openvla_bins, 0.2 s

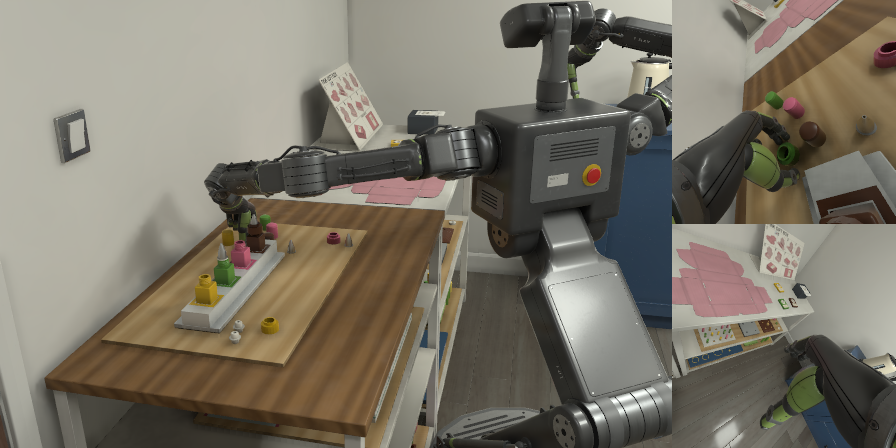R 624 -353 1931, 3 93 36, -34 -33 88, 96, tips 15 -12 123, 21 106 124, 4 106 125, -13 107 122, -28 104 102. L -224 44 1779, 3 93 37, -14 37 -92, 46, tips 15 -16 125, 23 -77 125, 6 -78 125, -10 -40 66, -21 -39 59. Base. Camera 707, -3 -93 -36

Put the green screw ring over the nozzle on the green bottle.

128 128 128 128 128 128 255 128 128 128 128 128 128 128 128 128 128 128 128 128 128 128 128 128 129 128 128 128 94 128 123 128 128 132 128 128 133 128 128 128 128 128 128 128 128 128 128
